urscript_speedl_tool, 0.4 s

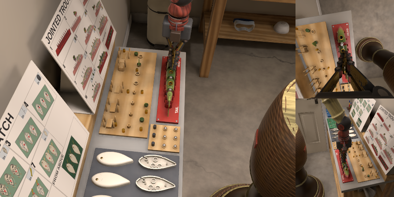R 109 754 825, 0 100 0, 98 0 -20, 0. Base. Camera 852, 2 76 65, 100 -2 0

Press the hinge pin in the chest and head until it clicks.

speedl(in_tool([0.091, -0.006, -0.013, 0.00, 0.01, -0.82]), a=5)
rq_move(255)
set_base([0.000, 0.000, 0.000])
